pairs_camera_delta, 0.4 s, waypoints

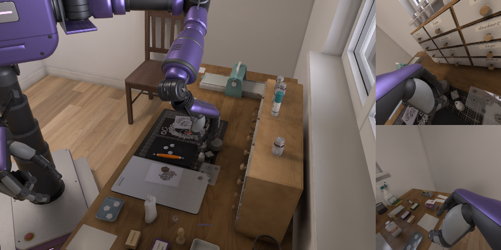R -450 196 971, 71 57 42, -6 64 -77, 37, tips 27 38 218, 26 126 219, 11 76 130, -17 70 116, -37 68 104. L 69 68 1343, -3 80 61, -78 36 -51, 12, tips 27 -63 217, 41 -102 219, 11 -101 219, -17 -70 114, -37 -68 104. Camera 1684, 4 -79 -61

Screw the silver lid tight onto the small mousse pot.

R: position x=+0 y=+0 z=+0 rotation rx=-0.1 ry=+0.0 rz=+0.0 grip=+1 thumb thumb_x=+0 thumb_y=+0 thumb_z=+0 index index_x=+0 index_y=+0 index_z=+0 middle middle_x=+0 middle_y=+0 middle_z=+0 ring ring_x=+0 ring_y=+0 ring_z=+0 little little_x=+0 little_y=+0 little_z=+0 | L: position x=-1 y=+3 z=+6 rotation rx=+0.5 ry=+0.5 rz=+0.7 grip=+1 thumb thumb_x=+0 thumb_y=+1 thumb_z=+0 index index_x=+0 index_y=-1 index_z=+0 middle middle_x=+0 middle_y=+0 middle_z=+0 ring ring_x=+0 ring_y=+0 ring_z=+0 little little_x=+0 little_y=+0 little_z=+1
